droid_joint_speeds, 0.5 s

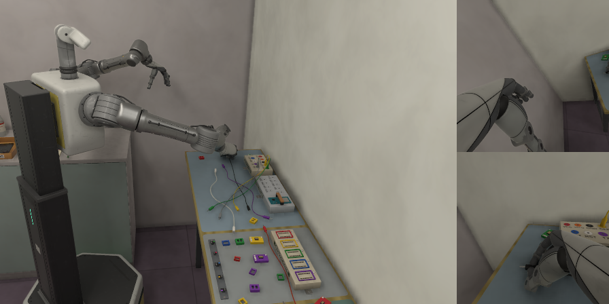R joints 58 43 -68 71 -150 39 -66, 798 -174 6, 36 50 -79, 81 -58 0, 0, tips 18 40 122, 20 60 123, 7 47 75, -11 44 66. L joints 63 60 -39 124 59 -97 66, 637 224 334, 0 0 -100, -100 0 0, 104, tips 9 10 133, 25 -112 135, 7 -113 135, -11 -113 131. Torso joints 748. Base. Camera -545 -1464 901, 65 63 -42, 71 -70 5

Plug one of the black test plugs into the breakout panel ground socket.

[0.06, 0.08, 0.01, 0.11, 0.09, 0.08, -0.03, 1.00, -0.002, -0.026, 0.014, -0.004, 0.023, 0.017, 0.000, 0.000, -0.009, 0.000, 0.004, -0.010, 0.00, 0.00, 0.00, 0.00, 0.00, 0.00, 0.00, 0.00, 0.000, 0.000, 0.000, 0.000, 0.000, 0.000, 0.000, 0.000, 0.000, 0.000, 0.000, 0.000, 0.000, 0.000, 0.000, 0.000]
